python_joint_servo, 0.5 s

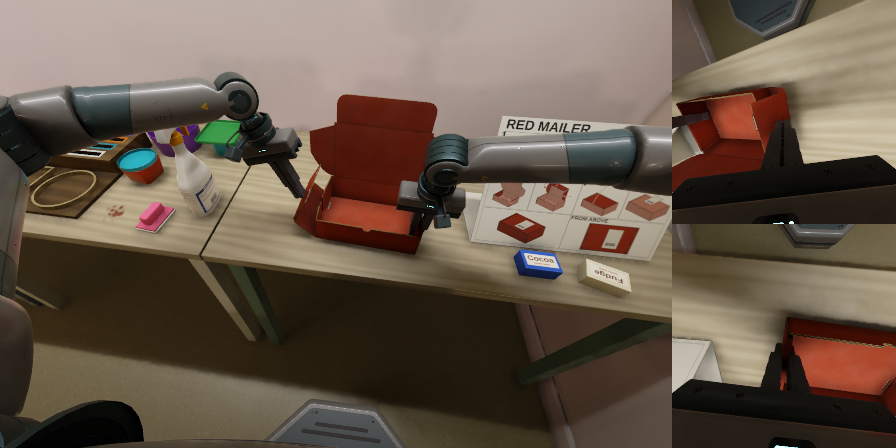R joints 91 34 -105 113 -107 76 -91, 589 -145 807, 20 -3 -98, 11 99 -1, 9. L joints 91 44 -94 101 -82 67 -132, 627 158 875, 6 -35 -94, 14 93 -34, 2. Torso joints 626. Base. Camera 131 9 1347, 65 7 -76, 11 -99 0
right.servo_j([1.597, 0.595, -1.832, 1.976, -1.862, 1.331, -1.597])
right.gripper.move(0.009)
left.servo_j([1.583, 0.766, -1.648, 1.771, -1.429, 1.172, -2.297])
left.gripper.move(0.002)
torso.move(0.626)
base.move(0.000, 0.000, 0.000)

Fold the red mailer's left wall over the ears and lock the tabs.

right.servo_j([1.583, 0.591, -1.840, 1.977, -1.886, 1.320, -1.586])
right.gripper.move(0.000)
left.servo_j([1.558, 0.698, -1.637, 1.829, -1.538, 1.084, -2.174])
left.gripper.move(0.039)
